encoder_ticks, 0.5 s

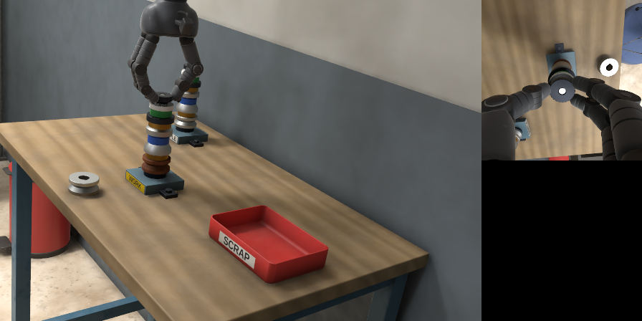R joints 146 -5 -134 89 -38 55 11, 742 163 201, 0 0 -100, -100 5 0, 30, tips 0 -28 177, 15 24 177, -15 24 178. Torso joints 448. Camera 303 -885 497, 49 80 -35, 87 -47 14
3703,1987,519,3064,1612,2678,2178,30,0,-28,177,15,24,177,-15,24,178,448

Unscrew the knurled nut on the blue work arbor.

3768,1929,400,3081,1858,2713,1573,15,0,-19,174,15,20,176,-15,19,176,447
